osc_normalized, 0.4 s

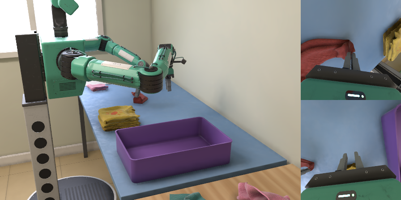R 575 -212 211, 8 0 -100, -18 -98 -2, 23. L 507 167 52, -34 -36 -87, -60 -63 50, 4. Base. Camera -57 -1732 740, 31 89 -34, 94 -33 -2

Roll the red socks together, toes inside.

[0.000, 0.000, 0.000, 0.000, 0.000, 0.000, 0.58, 0.085, 0.085, -0.028, -0.238, 0.227, -0.001, 0.89, 0.000, 0.000, 0.000]
